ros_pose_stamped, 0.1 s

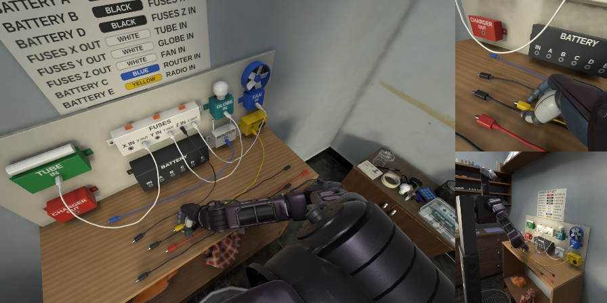R 402 -76 818, 6 49 -87, 99 -12 0, 11, tips 12 23 104, 13 56 105, 6 37 62, -8 33 56, -18 33 50. Base. Head -37 50. Camera 112 -48 1500, 51 -38 -77, -60 -80 0
pose: {position: {x: 0.4016, y: -0.0758, z: 0.8179}, orientation: {x: -0.723, y: -0.641, z: -0.192, w: 0.172}}
gripper: {position: 0.0110}
thumb: {thumb_x: 0.0123, thumb_y: 0.0227, thumb_z: 0.1042}
index: {index_x: 0.0126, index_y: 0.0558, index_z: 0.1054}
middle: {middle_x: 0.0055, middle_y: 0.0367, middle_z: 0.0620}
ring: {ring_x: -0.0084, ring_y: 0.0334, ring_z: 0.0557}
little: {little_x: -0.0183, little_y: 0.0329, little_z: 0.0497}
base: {forward: 0.0000, left: 0.0000, turn_left: 0.000}
head: {pan: -0.648, tilt: 0.880}

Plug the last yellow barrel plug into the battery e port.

pose: {position: {x: 0.4020, y: -0.0731, z: 0.8128}, orientation: {x: -0.724, y: -0.641, z: -0.192, w: 0.171}}
gripper: {position: 0.0050}
thumb: {thumb_x: 0.0122, thumb_y: 0.0260, thumb_z: 0.1042}
index: {index_x: 0.0126, index_y: 0.0517, index_z: 0.1053}
middle: {middle_x: 0.0055, middle_y: 0.0368, middle_z: 0.0622}
little: {little_x: -0.0179, little_y: 0.0329, little_z: 0.0491}
